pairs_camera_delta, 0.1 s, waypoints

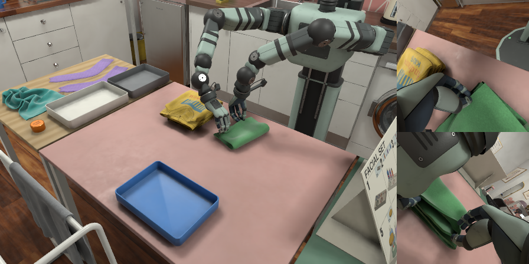R 91 -17 1188, 8 86 51, 62 35 -70, 21, tips 13 23 104, 18 56 105, 3 56 105, -11 57 102. L 182 -57 1264, 28 92 26, 57 6 -82, 1, tips 14 -35 103, 18 -47 105, 3 -48 105, -11 -43 102. Base. Camera 1534, 0 -81 -59

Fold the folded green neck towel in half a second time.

R: position x=-1 y=-4 z=+0 rotation rx=+1.7 ry=-0.7 rz=+1.0 grip=+14 thumb thumb_x=+0 thumb_y=-9 thumb_z=+0 index index_x=+0 index_y=+9 index_z=+0 middle middle_x=+0 middle_y=+8 middle_z=+0 ring ring_x=+0 ring_y=+8 ring_z=+0 | L: position x=+0 y=+0 z=+0 rotation rx=+0.1 ry=-0.1 rz=+0.2 grip=-1 thumb thumb_x=+1 thumb_y=-8 thumb_z=-3 index index_x=-1 index_y=+5 index_z=-2 middle middle_x=+0 middle_y=+2 middle_z=-1 ring ring_x=+0 ring_y=-1 ring_z=+0 | base forward=+0 left=+0 turn_left=+0.0
